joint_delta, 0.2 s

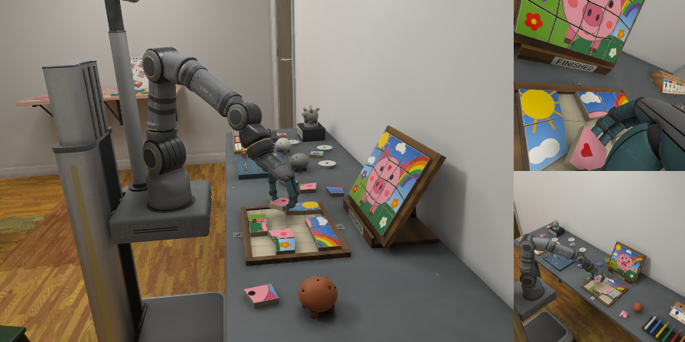R joints 45 3 -1 115 -10 27 18, 368 -317 47, 1 3 -100, 56 -82 -2, 35, tips 13 14 104, 20 63 105, 6 62 105. Torso joints 349. Base. Camera 259 -1147 420, 6 94 -33, 100 -8 -5

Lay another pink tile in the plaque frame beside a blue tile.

R426591467389271611906485t501511498i499493499m500496499 B500500500
